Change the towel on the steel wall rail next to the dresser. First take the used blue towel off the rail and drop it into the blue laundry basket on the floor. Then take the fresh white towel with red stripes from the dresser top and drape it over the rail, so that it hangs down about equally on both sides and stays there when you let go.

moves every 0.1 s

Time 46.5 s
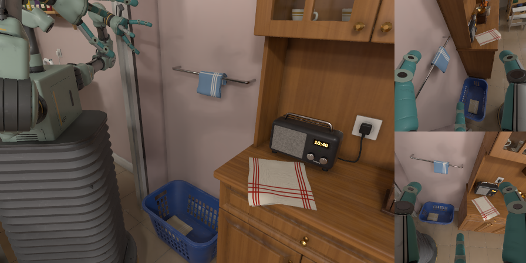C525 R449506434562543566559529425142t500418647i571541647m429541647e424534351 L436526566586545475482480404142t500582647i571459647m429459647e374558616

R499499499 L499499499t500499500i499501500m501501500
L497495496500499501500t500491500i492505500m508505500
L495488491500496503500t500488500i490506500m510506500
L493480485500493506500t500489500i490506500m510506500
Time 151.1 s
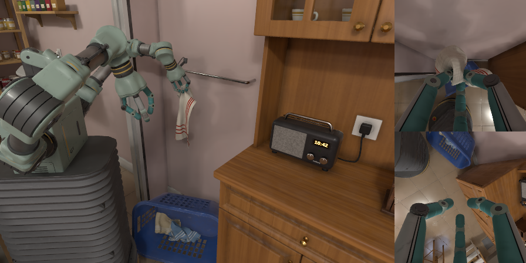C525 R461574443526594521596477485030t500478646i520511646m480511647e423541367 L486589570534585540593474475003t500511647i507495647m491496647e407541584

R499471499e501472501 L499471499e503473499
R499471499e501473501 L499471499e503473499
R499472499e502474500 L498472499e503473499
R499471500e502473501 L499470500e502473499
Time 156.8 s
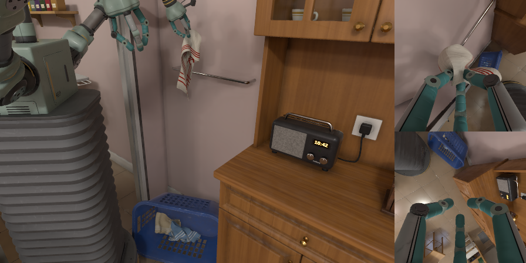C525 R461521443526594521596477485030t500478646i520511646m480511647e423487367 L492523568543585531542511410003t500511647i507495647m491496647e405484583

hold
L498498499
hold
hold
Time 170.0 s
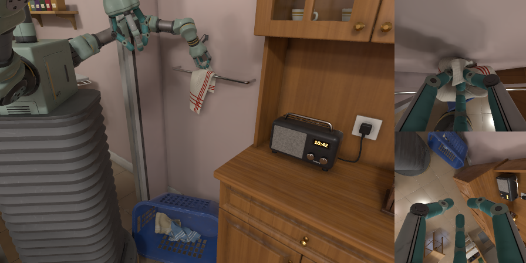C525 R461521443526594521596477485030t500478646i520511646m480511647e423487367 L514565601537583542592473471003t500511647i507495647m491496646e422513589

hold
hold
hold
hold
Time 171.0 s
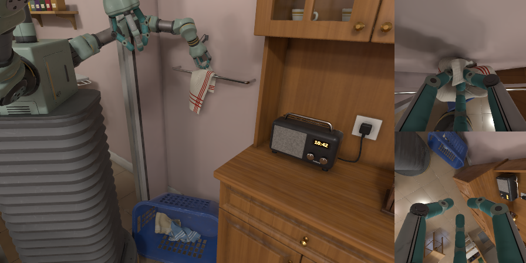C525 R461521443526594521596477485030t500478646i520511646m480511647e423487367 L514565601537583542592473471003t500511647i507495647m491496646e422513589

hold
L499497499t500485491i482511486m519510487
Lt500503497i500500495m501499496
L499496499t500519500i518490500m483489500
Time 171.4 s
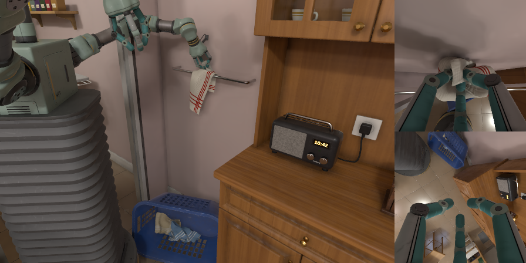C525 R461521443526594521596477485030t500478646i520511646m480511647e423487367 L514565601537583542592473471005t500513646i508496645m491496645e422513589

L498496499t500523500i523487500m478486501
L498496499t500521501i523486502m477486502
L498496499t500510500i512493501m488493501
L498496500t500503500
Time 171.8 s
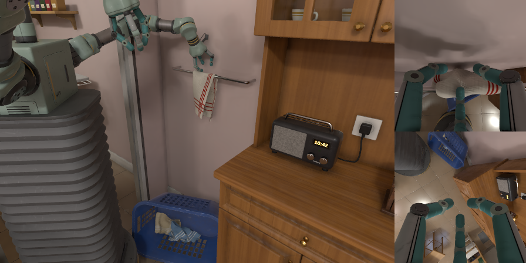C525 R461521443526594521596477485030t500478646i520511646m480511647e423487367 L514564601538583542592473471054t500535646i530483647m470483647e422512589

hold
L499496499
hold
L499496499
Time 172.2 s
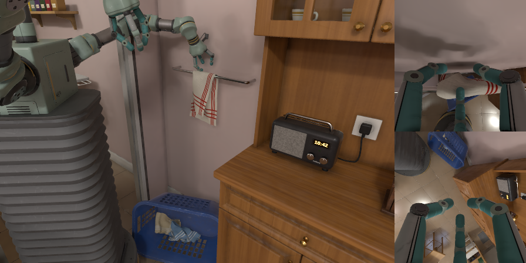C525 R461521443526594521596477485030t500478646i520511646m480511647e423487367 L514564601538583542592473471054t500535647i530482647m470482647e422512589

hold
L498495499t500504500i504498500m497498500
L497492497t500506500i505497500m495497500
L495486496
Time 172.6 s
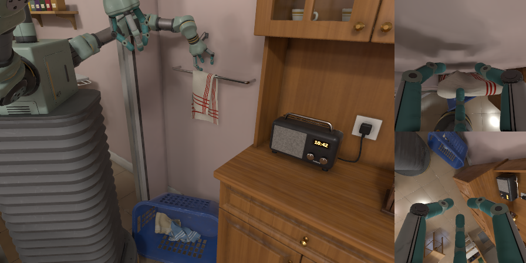C525 R461521443526594521596477485030t500478646i520511646m480511647e423487367 L514562601538583542592473471062t500539647i534481647m467481647e422512589

L494482494
L493480493
L493479492
L492479492499500501500
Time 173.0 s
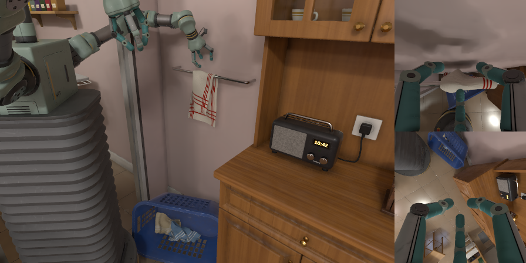C525 R461521443526594521596477485030t500478646i520511646m480511647e423487367 L513557599538583542592473471066t500541647i535480647m465480647e421508588

L490477489
L487475486498500502500
L485473483497501502500
L483472482497501503500
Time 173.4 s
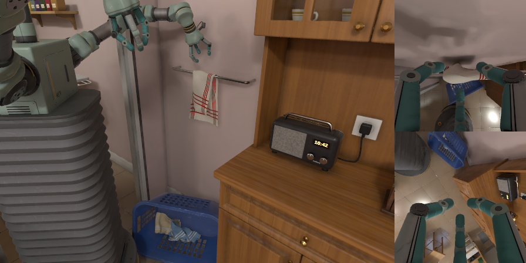C525 R461521443526594521596477485030t500478646i520511646m480511647e423487367 L509549595536585539592474471066t500541647i535480647m465480647e419504588

L484475484497500503500
L487479486498500503500
L492487491498500502500
hold
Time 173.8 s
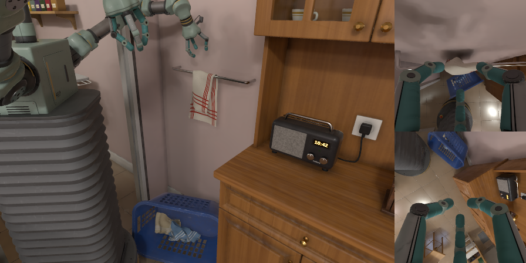C525 R461521442526594521596477485030t500478646i520511646m480511647e423487367 L505543590534586537593476471066t500541647i535480647m465480647e417499586

hold
L498498500
hold
hold
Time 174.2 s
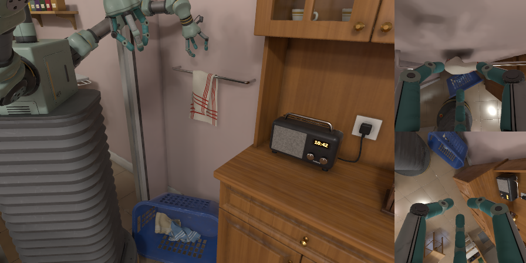C525 R461521443526594521596477485030t500478646i520511646m480511647e423487367 L505543590534587537593476472066t500541647i535480647m465480647e417499586

hold
hold
hold
hold
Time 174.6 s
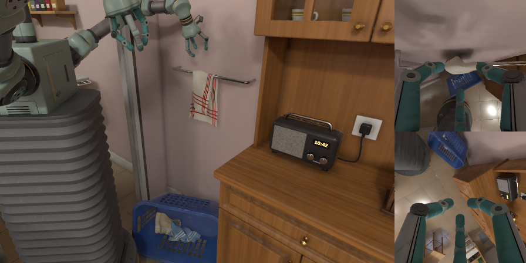C525 R461521443526594521596477485030t500478646i520511646m480511647e423487367 L505543590534587537593476472066t500541647i535480647m465480647e417499586

hold
hold
hold
hold
hold
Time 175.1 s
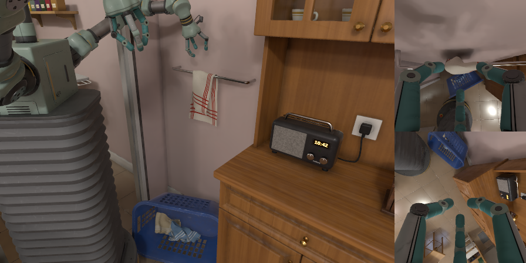C525 R461521443526594521596477485030t500478646i520511646m480511647e423487367 L505543590534587537593476472066t500541647i535480647m465480647e417499586

L499501499501504501500t500504500i504498500m496498500
L501504500502508503500t500505500i505497500m495497500
L502508500504513506500t500505500
L503511501505517508500
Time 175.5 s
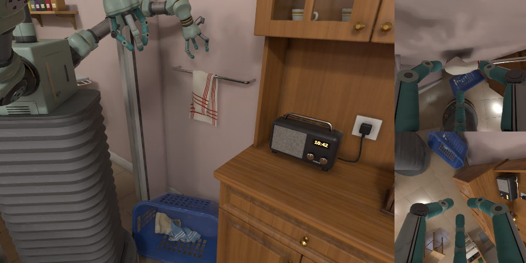C525 R461521443526594521596477485030t500478646i520511646m480511647e423487367 L506545591533587536591481463075t500546647i539477647m461477647e417500586

L504512501505520509500
L504512501505521509500
L504512501505521509500
L504513500505522510500
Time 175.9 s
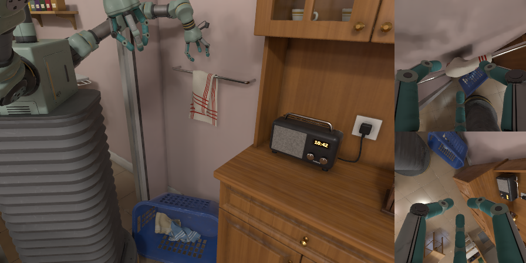C525 R461521443526594521596477485030t500478646i520511646m480511647e423487367 L507549591532589533581492442077t500546647i540477647m460477647e419501586

L504513501505522510500
L504512501505521510500
L504513500506521509500
L504513500506521509500
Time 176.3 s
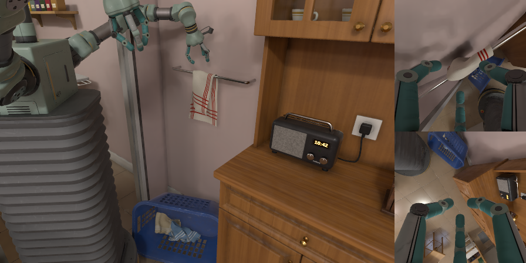C525 R461521443526594521596477485030t500478646i520511646m480511647e423487367 L509554591530590531565505424077t500546647i540477647m460477647e421503585

L503513500505521509500
L503513501505521509500
L503514502505520509500
L504516501505518508500
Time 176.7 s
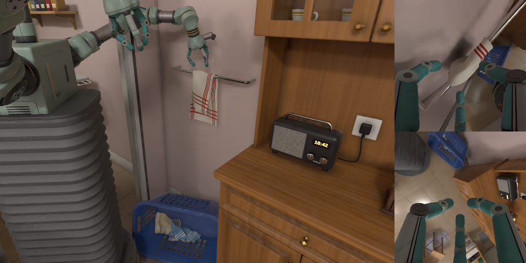C525 R461521443526594521596477485030t500478646i520511646m480511647e423487367 L511559592527592529544515412077t500546647i540477647m460477647e423506584

L503518502503513506500
L502520501502508504500
L502520502
L501521502
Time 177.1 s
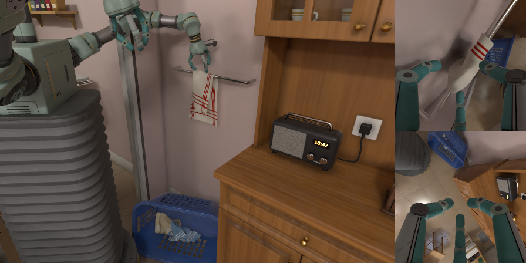C525 R461521443526594521596477485030t500478646i520511646m480511647e423487367 L512565592526592529535519408077t500546647i540477647m460477647e426509584

L501520502500501500500
L500518501
L500512501
L499506500
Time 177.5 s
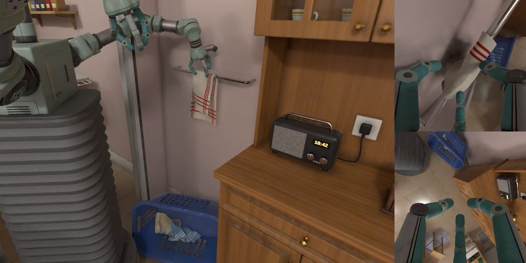C525 R461521443526594521596477485030t500478646i520511646m480511647e423487367 L512572593526592529534519408077t500546647i540477647m460477647e426512584

hold
Lt500496500i496502500m504502500
Lt500495500
Lt500495500i495503500
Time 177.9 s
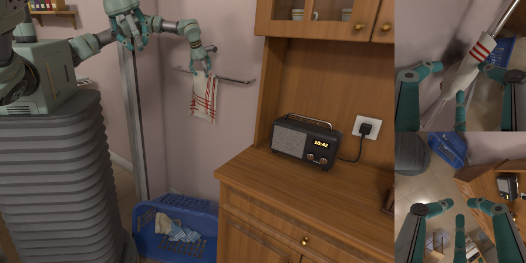C525 R461521443526594521596477485030t500478646i520511646m480511647e423487367 L512572593526592529534519408070t500543647i537478647m462478647e427513585

Lt500495500i495503500m504503500
Lt500495500i495503500m504503500
Lt500495500i495503500m505502500
Lt500495500i495503500m505502500
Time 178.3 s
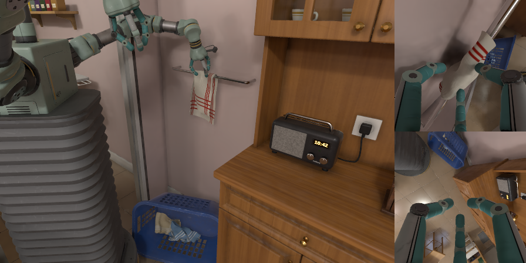C525 R461521443526594521596477485030t500478646i520511646m480511647e423487367 L512572593526592529534519408060t500537647i532481647m465481647e427513585

Lt500495500i495503500m505502500
Lt500495500i495503500m505502500
Lt500495500i495503500m505502500
Lt500495500i495503500m505502500
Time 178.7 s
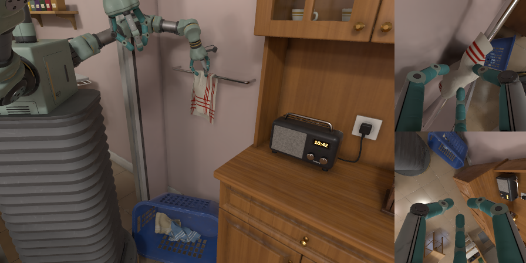C525 R461521442526594521596477485030t500478646i520511646m480511647e423487367 L512572593526592529534519408050t500533647i526485647m468483647e427513585

Lt500494500i495503500m506502500
Lt500494500i495503500m506502500
Lt500494499i495503499m506503499
Lt500493499i495503499m507503499
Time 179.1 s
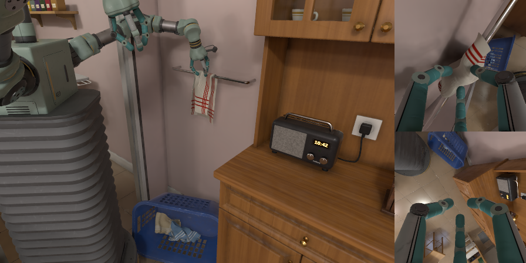C525 R461521442526594521596477485030t500478646i520511646m480511647e423487367 L512572593526592529534519408042t500529647i521488647m471485647e427513585

Lt500493499i495503500
Lt500499499m506502499
Li496502500m506502499
Li495503500m506502500
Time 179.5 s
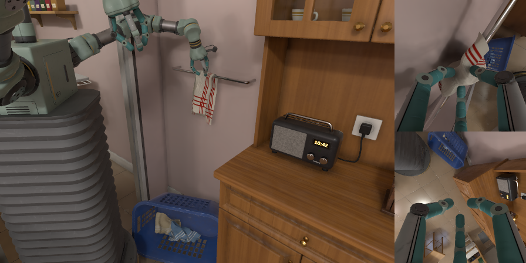C525 R461521442526594521596477485030t500478646i520511646m480511647e423487367 L512572593526592529534519408034t500528647i516491647m475488647e427513585

Li495503500
Li496503500m506501500
Lt500500501i495503499m507501499
Li495503499m503498499
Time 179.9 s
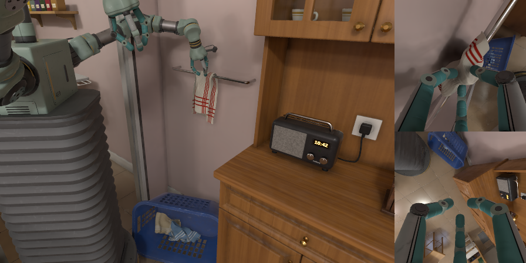C525 R461521442526594521596477485030t500478646i520511646m480511647e423487367 L512572593526592529534519408029t500529647i512494647m476490648e427513584

Li495503500m503498499
Lt500500499i495502500
Li495503499
Li494503499
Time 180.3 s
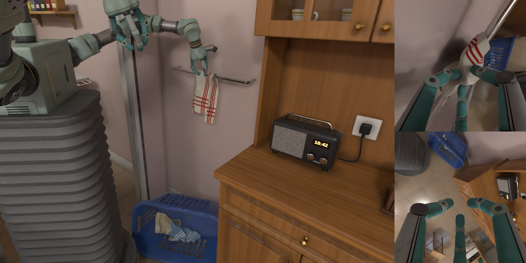C525 R461521442526594521596477485030t500478646i520511646m480511647e423487367 L512572593526592529534519408029t500530646i509495648m475490647e427512584

Li494504499
Lt500498499i495503497m506499498
Lt500491498i488507492m515504495
Lt500485495i481511486m522508491
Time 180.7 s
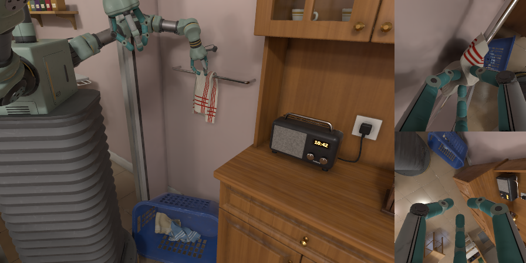C525 R461521442526594521596477485030t500478646i520511646m480511647e423487367 L512571593526592529534519408022t500526645i506497646m478492646e427512584

Lt500484494i479512484m523509489
Lt500487495i480511486m520506491
Lm516504493
hold
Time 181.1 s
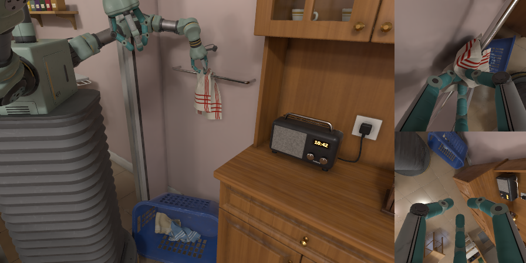C525 R461521442526594521596477485030t500478646i520511646m480511647e423487367 L512571593526592529534519408008t500518643i503499645m486497642e427512584

Lt500492497i481510487
hold
hold
hold
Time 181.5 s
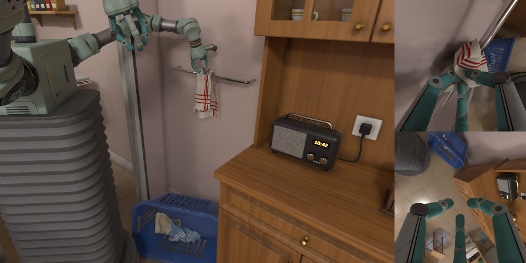C525 R461521442526594521596477485030t500478646i520511646m480511647e423487367 L512571593526592529534519408008t500518643i503500645m486497642e427512584

L499503501
L498500501t500488495i476512482m519506490
L497496500t500487494i475513480m520507489
L495494498t500487494
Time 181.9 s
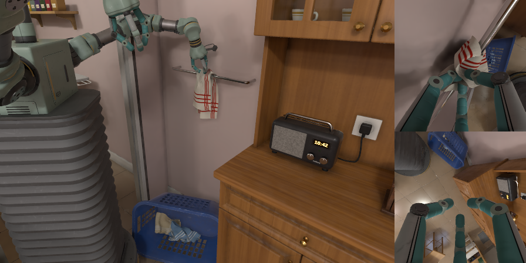C525 R461521442526594521596477485030t500478646i520511646m480511647e423487367 L512570593526592529534519408006t500517643i503500645m487497643e426512584

L493493495t500487494i474513480m521507488
L490495491t500489495i477512482m518506490
L489497489t500496499i483508490m511502496
L489501489t500498499i487506492m508500497
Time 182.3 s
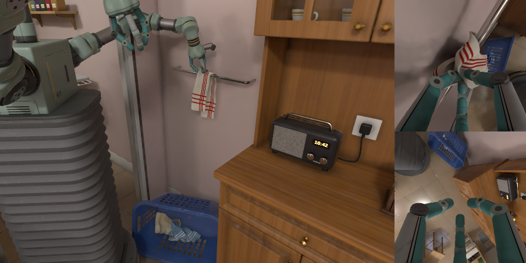C525 R461521443526594521596477485030t500478646i520511646m480511647e423487367 L510569591526592529534519408006t500517643i503500646m487497643e425510586

L491504490t500498499i486506492m509500497
L492507492t500496499
L494508493t500496499
L495506495
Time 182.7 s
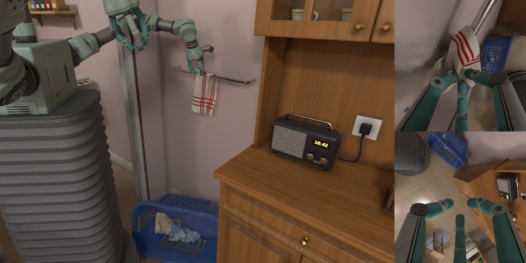C525 R461521443526594521596477485030t500478646i520511646m480511647e423487367 L508572588526592529534519408007t500517644i503500646m486497644e423510587

Li485507491m510501496
hold
Lt500495498
hold
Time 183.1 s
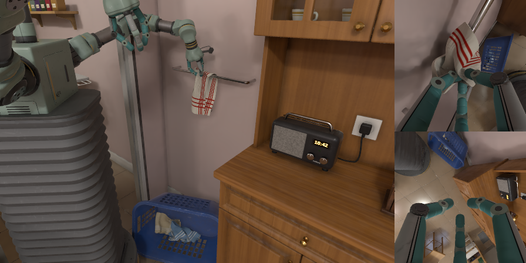C525 R461521443526594521596477485030t500478646i520511646m480511647e423487367 L507573588526592529534519408007t500517645i502500647m486497644e423511587

Lm511501496
hold
hold
Lm511502496
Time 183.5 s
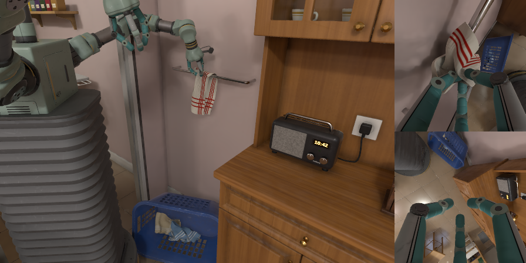C525 R461521443526594521596477485030t500478646i520511646m480511647e423487367 L507573588526592529534519408007t500517645i502500647m486497644e423511587

hold
hold
hold
hold
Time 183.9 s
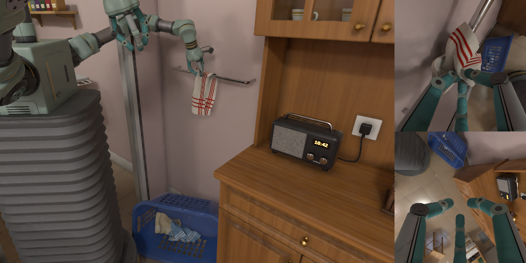C525 R461521443526594521596477485030t500478646i520511646m480511647e423487367 L507573588526592529534519408007t500517645i502500647m486497645e423511587

hold
hold
hold
hold
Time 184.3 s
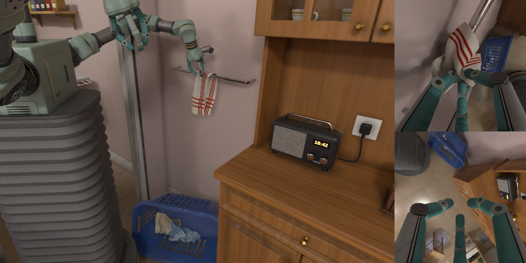C525 R461521443526594521596477485030t500478646i520511646m480511647e423487367 L507573588526592529534519408007t500517645i502500647m486497645e423511587

hold
hold
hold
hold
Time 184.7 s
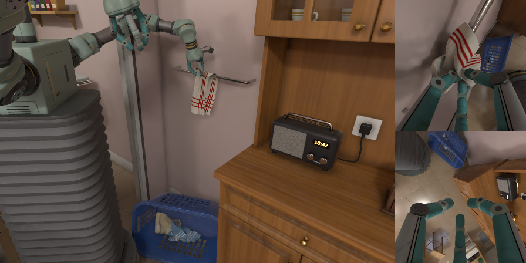C525 R461521443526594521596477485030t500478646i520511646m480511647e423487367 L507573588526592529534519408007t500517645i502500647m486497645e423511587

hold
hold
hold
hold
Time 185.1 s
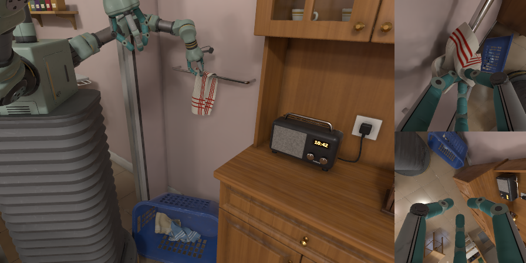C525 R461521443526594521596477485030t500478646i520511646m480511647e423487367 L507573588526592529534519408007t500517645i502500647m486497645e423511587

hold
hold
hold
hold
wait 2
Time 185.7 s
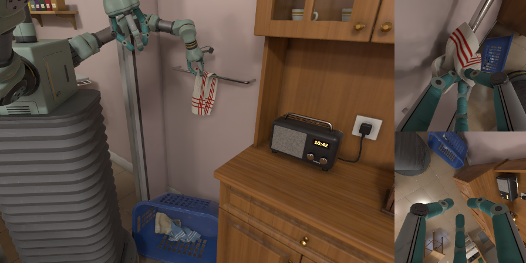C525 R461521443526594521596477485030t500478646i520511646m480511647e423487367 L507573588526592529534519408007t500517645i502500647m486497645e423511587

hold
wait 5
L499498500
L500498501t500500499i494502495m505498498
Lt500511501i513491500m493491501
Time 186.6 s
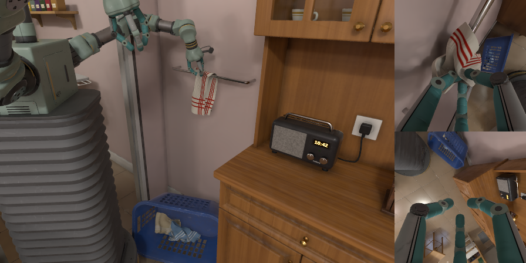C525 R461521443526594521596477485030t500478646i520511646m480511647e423487367 L507572588526592529534519408007t500518645i503500647m486497645e423511587

L500498501t500519502i528482500m483485502
Lt500518502i531481500m481485502
L500498501m485491501
Li511493499m493496500
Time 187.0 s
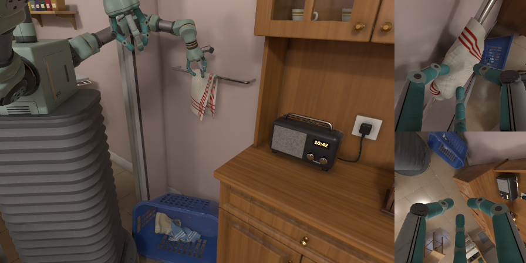C525 R461521443526594521596477485030t500478646i520511646m480511647e423487367 L508572588526592529534519408054t500536646i529483647m470482646e423511587

L500497501i503498500
Lt500501500
L500497501
L499496500
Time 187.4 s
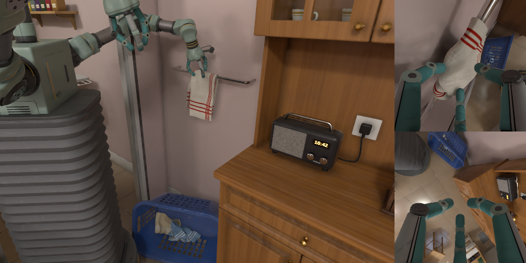C525 R461521443526594521596477485030t500478646i520511646m480511647e423487367 L508572589526592529534519408059t500537646i533481646m467481646e424511587

L499495500
L499494499
L499493499
L498493499
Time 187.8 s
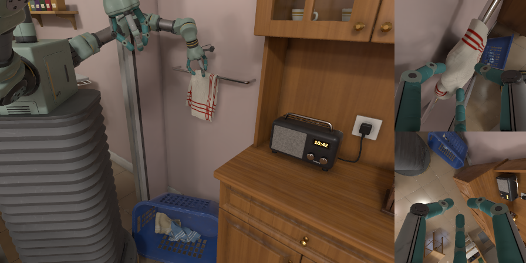C525 R461521443526594521596477485030t500478646i520511646m480511647e423487367 L508571589526592529534519408060t500538646i533481647m467481646e424510586

L498492499t500504500i503498500m497498500
L498488499
L498483498t500503500
L497479497
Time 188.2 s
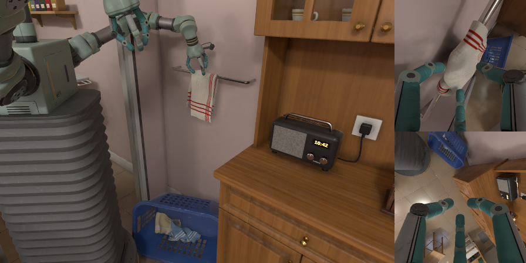C525 R461521443526594521596477485030t500478646i520511646m480511647e423487367 L508568589526592529534519408066t500541646i535480647m465480646e423509586

L496477496
L495476495500499499500
L492477492500498499500
L486480486499495498500
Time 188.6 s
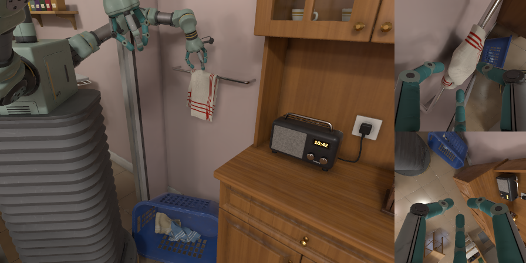C525 R461521443526594521596477485030t500478646i520511646m480511647e423487367 L508562588526592529534519408066t500541646i535479647m464479646e422505585

L480483480499493496500e490492505
L473486474498490495500e486494509
L469487470498489494500
L467489468498488494500
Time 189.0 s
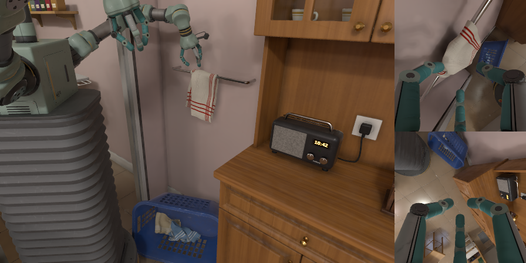C525 R461521443526594521596477485030t500478646i520511646m480511647e423487367 L500556580528591530544515412066t500541646i535479647m464479646e417502588

L469489469498488494500
L473492473498490495500
L479493480498492496500
L487496487
